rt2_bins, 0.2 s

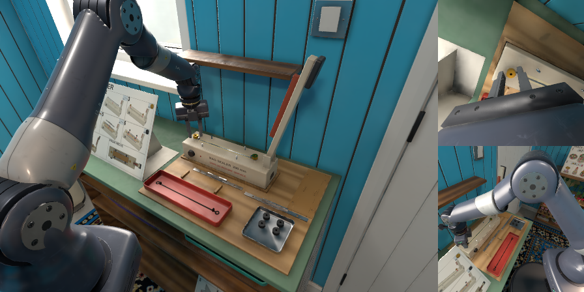R 599 -188 103, 0 -1 -100, 15 -99 1, 28. Base. Camera -168 -311 600, 81 4 -59, 1 -100 -6

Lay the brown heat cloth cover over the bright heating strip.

0 128 128 132 128 128 128 178 128 128 128
